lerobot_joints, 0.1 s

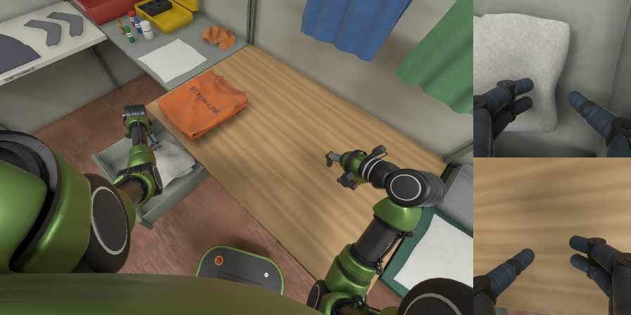R joints 13 -4 144 45 -97 130, 449 -204 981, 35 7 -93, -51 -82 -26, 39, tips 0 -28 145, 12 27 146, -12 28 147. L joints 35 29 56 -11 -59 -157, 541 557 697, -13 -17 -98, 56 80 -21, 38, tips 0 26 145, 12 -29 146, -12 -29 146. Torso joints 568. Base. Head 15 60. Camera 97 17 1557, 48 13 -87, 26 -97 0
{"right_j1.pos": 12.9, "right_j2.pos": -4.3, "right_j3.pos": 144.3, "right_j4.pos": 45.0, "right_j5.pos": -97.3, "right_j6.pos": 129.6, "right_grip.pos": 31, "right_thumb_x.pos": 0.0, "right_thumb_y.pos": -28.5, "right_thumb_z.pos": 145.5, "right_index_x.pos": 11.5, "right_index_y.pos": 27.3, "right_index_z.pos": 146.3, "right_middle_x.pos": -11.5, "right_middle_y.pos": 27.6, "right_middle_z.pos": 146.5, "left_j1.pos": 35.3, "left_j2.pos": 28.6, "left_j3.pos": 56.3, "left_j4.pos": -10.8, "left_j5.pos": -59.1, "left_j6.pos": -157.2, "left_grip.pos": 30, "left_thumb_x.pos": 0.0, "left_thumb_y.pos": 25.8, "left_thumb_z.pos": 145.5, "left_index_x.pos": 11.5, "left_index_y.pos": -28.9, "left_index_z.pos": 146.5, "left_middle_x.pos": -11.5, "left_middle_y.pos": -29.2, "left_middle_z.pos": 146.4, "t1.pos": 568.0, "forward.pos": 0.0, "left.pos": 0.0, "turn_left.pos": 0.0, "pan.pos": 15.0, "tilt.pos": 60.1}

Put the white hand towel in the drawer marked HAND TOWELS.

{"right_j1.pos": 12.8, "right_j2.pos": -4.3, "right_j3.pos": 144.3, "right_j4.pos": 44.9, "right_j5.pos": -97.3, "right_j6.pos": 129.6, "right_grip.pos": 31, "right_thumb_x.pos": 0.0, "right_thumb_y.pos": -28.8, "right_thumb_z.pos": 145.5, "right_index_x.pos": 11.5, "right_index_y.pos": 27.5, "right_index_z.pos": 146.2, "right_middle_x.pos": -11.5, "right_middle_y.pos": 27.5, "right_middle_z.pos": 146.4, "left_j1.pos": 35.5, "left_j2.pos": 25.7, "left_j3.pos": 64.8, "left_j4.pos": -12.5, "left_j5.pos": -60.9, "left_j6.pos": -155.8, "left_grip.pos": 34, "left_thumb_x.pos": 0.0, "left_thumb_y.pos": 30.3, "left_thumb_z.pos": 145.6, "left_index_x.pos": 11.5, "left_index_y.pos": -29.0, "left_index_z.pos": 146.4, "left_middle_x.pos": -11.5, "left_middle_y.pos": -29.3, "left_middle_z.pos": 146.3, "t1.pos": 568.2, "forward.pos": 0.1, "left.pos": 0.1, "turn_left.pos": 0.0, "pan.pos": 14.9, "tilt.pos": 60.1}
